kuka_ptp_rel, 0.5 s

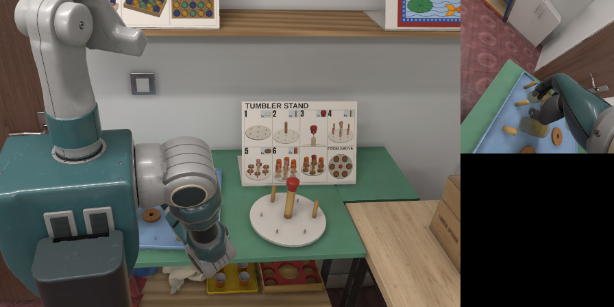R joints 15 12 -29 106 39 -82 -43, 449 32 1008, 11 -4 -99, 21 98 -2, 27, tips 15 26 124, 23 68 126, 6 68 125, -10 40 66, -21 39 59. Torso joints 917. Base. Camera -535 -111 1867, 81 -18 -56, -19 -98 4

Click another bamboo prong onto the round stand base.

PTP_REL {A1 0.11, A2 -0.48, A3 -0.75, A4 -0.82, A5 -0.23, A6 0.50, A7 -0.41}
